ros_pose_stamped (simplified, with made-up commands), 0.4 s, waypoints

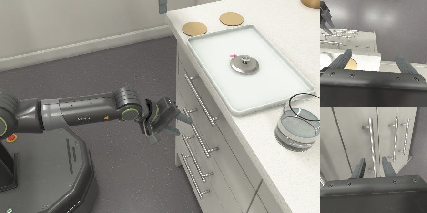R 582 -335 84, 71 0 -71, -71 0 -71, 42. L 594 -80 353, 0 0 -100, 0 100 0, 110. Camera 380 -830 761, 18 65 -74, 95 -30 -3
right_pose: {position: {x: 0.5822, y: -0.3350, z: 0.0842}, orientation: {x: -0.653, y: 0.653, z: -0.271, w: 0.270}}
right_gripper: {position: 0.0417}
left_pose: {position: {x: 0.5937, y: -0.0803, z: 0.3530}, orientation: {x: 0.001, y: -1.000, z: -0.001, w: 0.001}}
left_gripper: {position: 0.1100}

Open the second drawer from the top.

right_pose: {position: {x: 0.6336, y: -0.3338, z: 0.0335}, orientation: {x: -0.653, y: 0.653, z: -0.272, w: 0.270}}
right_gripper: {position: 0.0342}
left_pose: {position: {x: 0.5940, y: -0.0805, z: 0.3527}, orientation: {x: 0.001, y: -1.000, z: 0.000, w: 0.001}}
